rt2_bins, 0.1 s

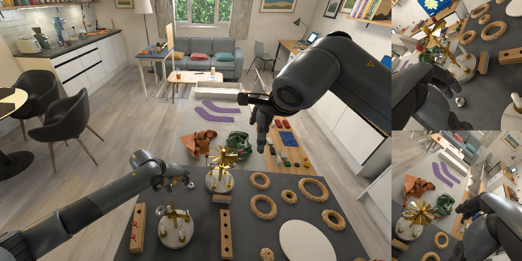R 539 -91 484, 0 0 -100, 100 0 0, 96, tips 17 -13 122, 29 106 123, 6 107 125, -18 107 121. L 553 167 157, 0 -1 -100, -71 71 -1, 54, tips 17 -11 124, 27 -81 125, 6 -82 125, -13 -40 66. Base. Camera 136 15 791, 78 14 -62, 17 -98 0

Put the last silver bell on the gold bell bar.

0 128 128 128 128 128 128 0 128 128 128 128 128 128 128 128 128 128 128 128 144 123 116 128 128 125 112 128 128 128 128 128 128 128 128 128 128 128 128 128 128 128
